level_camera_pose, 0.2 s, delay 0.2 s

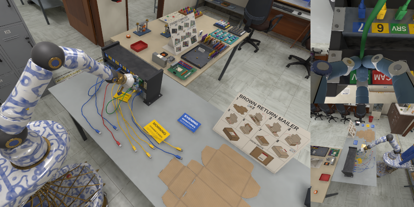R -59 757 794, 49 68 55, -44 -35 83, 1, tips 0 -10 144, 9 3 145, -6 3 144. Base. Camera 944, 6 77 64, 100 -8 0
R485689449549568555456465583001t500500500i500500500m500500500 B500500500

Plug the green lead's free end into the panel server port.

R479686442553568551463465586023t500491503i508507501m489506502
